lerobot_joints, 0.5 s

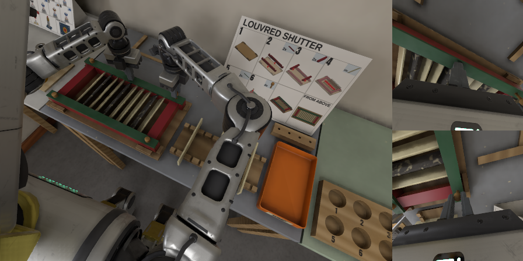R joints 93 12 -95 70 -85 87 -27, 516 -34 953, 0 1 -100, 99 -10 0, 16. L joints 71 26 -61 74 67 -103 50, 539 168 928, 0 0 -100, 16 -99 0, 0. Torso joints 405. Base. Camera 127 -220 1486, 45 11 -89, 34 -94 6
{"right_j1.pos": 93.5, "right_j2.pos": 12.3, "right_j3.pos": -95.3, "right_j4.pos": 69.9, "right_j5.pos": -85.2, "right_j6.pos": 86.6, "right_j7.pos": -26.7, "right_grip.pos": 15, "left_j1.pos": 70.8, "left_j2.pos": 26.0, "left_j3.pos": -61.3, "left_j4.pos": 73.5, "left_j5.pos": 67.3, "left_j6.pos": -103.2, "left_j7.pos": 49.7, "left_grip.pos": 0, "t1.pos": 405.0, "forward.pos": 0.0, "left.pos": 0.0, "turn_left.pos": 0.0}

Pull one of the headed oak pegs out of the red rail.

{"right_j1.pos": 94.0, "right_j2.pos": 12.1, "right_j3.pos": -95.0, "right_j4.pos": 69.5, "right_j5.pos": -84.8, "right_j6.pos": 87.4, "right_j7.pos": -26.9, "right_grip.pos": 0, "left_j1.pos": 70.8, "left_j2.pos": 26.0, "left_j3.pos": -61.2, "left_j4.pos": 73.7, "left_j5.pos": 67.4, "left_j6.pos": -103.5, "left_j7.pos": 49.9, "left_grip.pos": 0, "t1.pos": 404.4, "forward.pos": -0.2, "left.pos": -0.1, "turn_left.pos": 0.0}
